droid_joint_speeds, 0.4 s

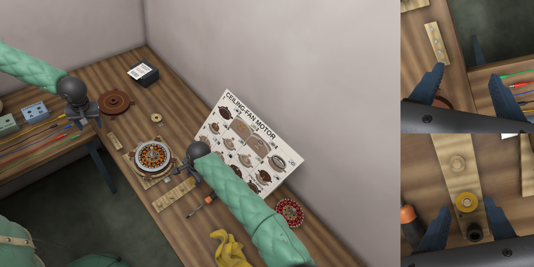R joints 78 19 -110 97 -105 68 -98, 673 66 871, -1 0 -100, -2 100 0, 47. L joints 83 90 -113 136 -113 69 -65, 427 453 978, 0 0 -100, -90 43 0, 62. Torso joints 846. Base. Camera 370 -219 1801, 41 40 -82, 79 -60 10

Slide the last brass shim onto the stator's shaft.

[-0.05, -0.02, -0.02, -0.06, -0.04, -0.04, -0.01, 0.57, 0.00, 0.00, 0.00, 0.00, 0.00, 0.00, 0.00, 0.44, 0.000, 0.000, 0.000, 0.000]
